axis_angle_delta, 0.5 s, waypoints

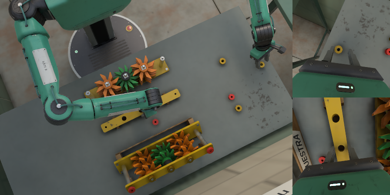R 561 5 29, 1 -25 -97, -100 -1 -1, 42. L 605 633 56, 48 13 -87, 25 -97 -1, 47. Base. Camera 712 -60 1367, -14 8 -99, 43 90 1

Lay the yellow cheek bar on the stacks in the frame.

right position: -1.2 0.0 5.5; rotation: 0.11 0.68 -0.72 0.1; gripper: 3.2
left position: 0.0 0.0 0.0
base: 0.0 0.0 0.0
